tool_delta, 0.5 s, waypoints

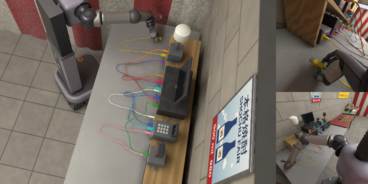R 280 1800 1275, 48 87 -3, -5 0 -100, 6, tips 16 25 91, 15 50 92, 5 37 54, -8 35 49. Base. Camera 1816, 6 91 42, 100 -7 0

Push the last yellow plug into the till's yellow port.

R509516366500500500494t500518490i504484489m500500498r500501498 B500500500
